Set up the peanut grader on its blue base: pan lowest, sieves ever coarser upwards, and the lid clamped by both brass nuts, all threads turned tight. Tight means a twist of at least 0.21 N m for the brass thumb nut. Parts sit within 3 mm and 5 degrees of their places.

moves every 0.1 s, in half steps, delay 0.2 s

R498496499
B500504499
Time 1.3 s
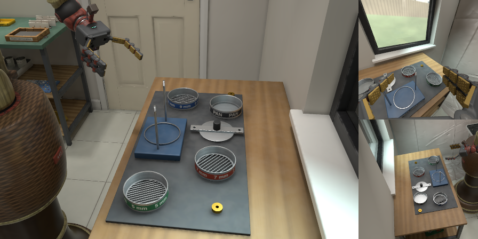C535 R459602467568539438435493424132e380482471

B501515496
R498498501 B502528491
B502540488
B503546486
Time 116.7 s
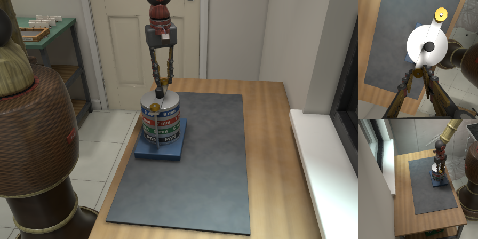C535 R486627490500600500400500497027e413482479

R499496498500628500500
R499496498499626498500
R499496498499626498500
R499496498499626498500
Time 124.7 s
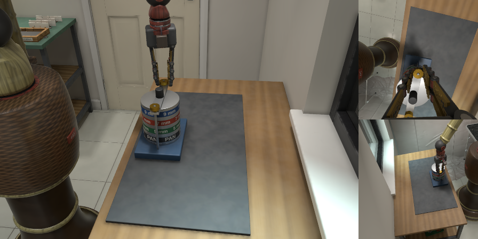C535 R486627490500600500600500508028e413482479

hold
R499494498500528500500
R499494498500552500500
R499494498501544498500
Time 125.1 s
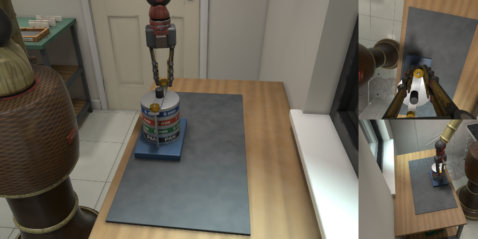C535 R486627490500600500600500501027e413482479

hold
R499494498500504500500
R499494498500502500500
R499494498500506500500
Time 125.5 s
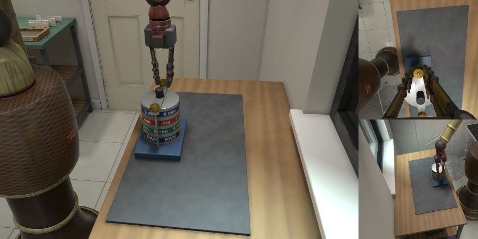C535 R486627490500600500598500482027e413482479

R499494498500530500500
R499494498500552500500
R499494498500544500500
hold
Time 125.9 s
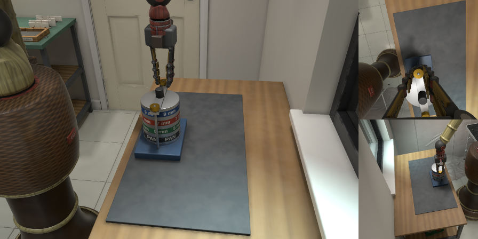C535 R486627490500600500594500465027e413482479

hold
hold
R497494497500530500500
R497494497500554500500
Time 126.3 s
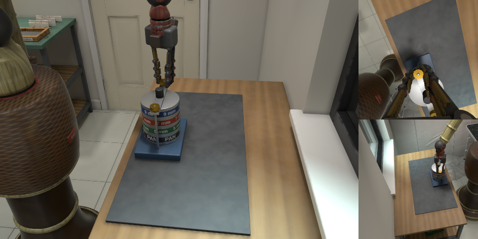C535 R486627490500600500590500457027e413482479

R497494497500546500500
hold
R498494499
hold
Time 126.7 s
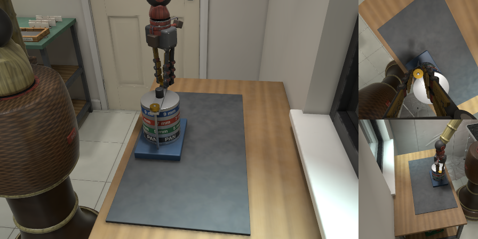C535 R486627490500600500576500435027e413482479

hold
hold
R498494499499530498500
R498494499499554498500
R499494498500544500500
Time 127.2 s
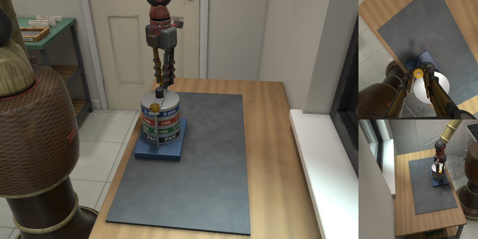C535 R486627490500600500572500431027e413482479

R499494498500520500500
hold
hold
R498494499502526499500
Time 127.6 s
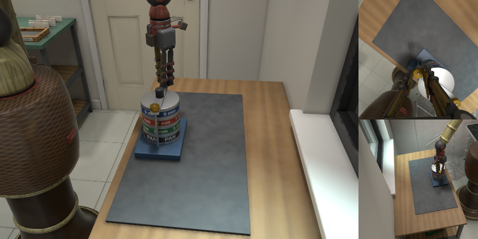C535 R486627490500600500557500418027e413482479

R498494499502548499517
hold
R495494497500510500500
hold
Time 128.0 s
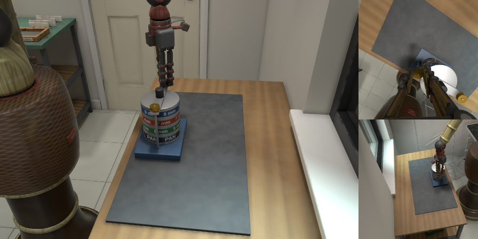C535 R486627490500600501538500408027e413482479

R498496499500498500500
hold
hold
hold
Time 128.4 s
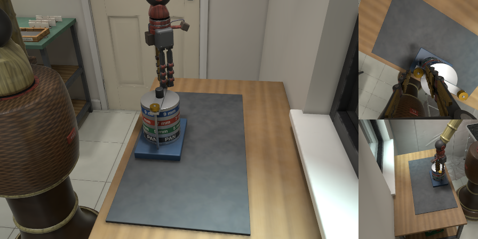C535 R486627490500600500539500408044e413482479

R495498497
hold
hold
hold
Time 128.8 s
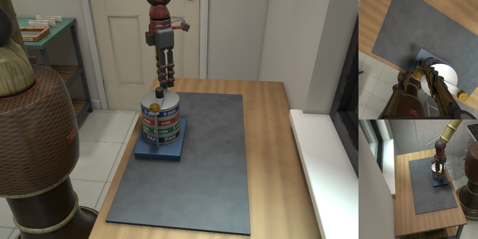C535 R486627490500600500539500408044e413482479

R499480498500494500500
R497466497500484500500
R498462492500464500500
R494470487500442500500
R496474480500420500500
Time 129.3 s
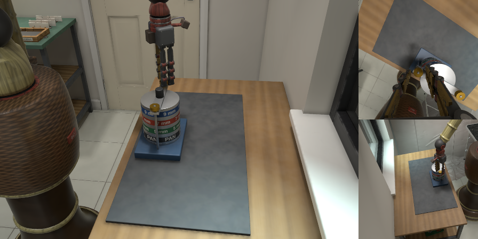C535 R486623490500600500546500411044e410480478

R497474474500408500500
R495474468500400500500
R492476465500396500500
R491478463500394500500
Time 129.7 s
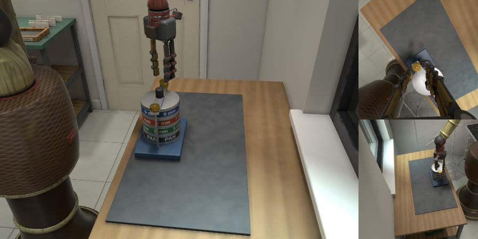C535 R486618486500600500587500451044e407478476

R491480463498394501500
R493484462498394499500
R493486460500394500500
R493488460500396500500
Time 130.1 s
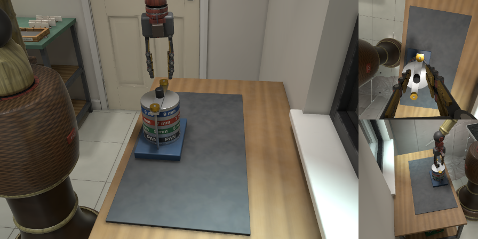C535 R484614478500600500597500523044e404476474

R493490460500396500500
R493494460498394501500
R492496459498394501500
R492500459499394498500
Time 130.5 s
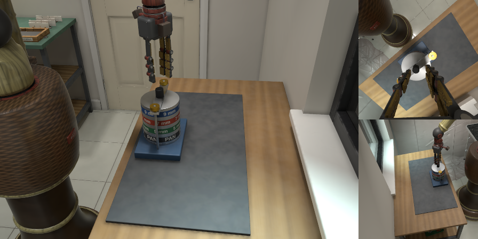C535 R483613471500600501556499583044e402476471

R493502460499396498500
R493504460500394500500
R493508462498394501500
R493512462498394501500
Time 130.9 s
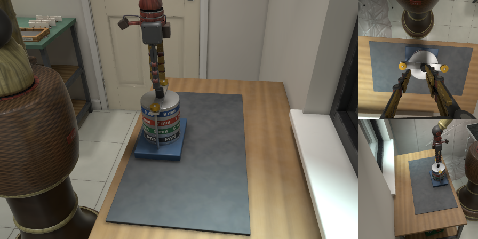C535 R482613463501600500485500599044e402476468

R492516465498396499500
R492518467500400500500
R492518471500404500500
R495516474500418500500
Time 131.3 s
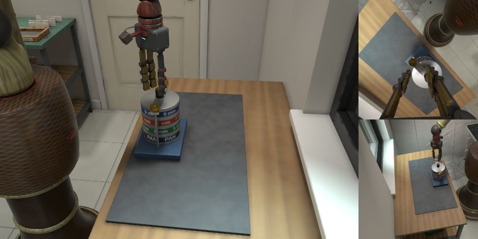C535 R481617455500600500422500563044e404477466

R494514481499432498500
R496510487499452498500
R497506490499468498500
R496500495498484501500
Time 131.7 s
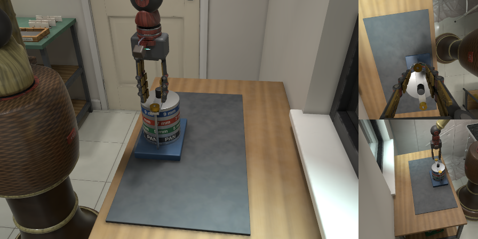C535 R481621451500600501401500513044e405478464

R498498499
R498496501500498500500
hold
hold
